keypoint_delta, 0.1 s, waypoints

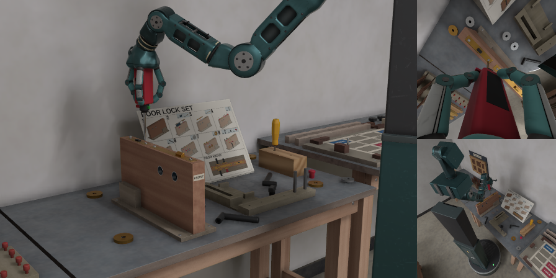R -193 245 1543, -3 100 1, 81 3 -58, 39, tips 0 -24 151, 27 16 151, -24 14 151. Base. Camera 592, 0 23 97, 100 0 0

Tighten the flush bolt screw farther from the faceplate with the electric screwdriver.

R496479505515501493491500508t500541470i449473453m549472452 B500500500
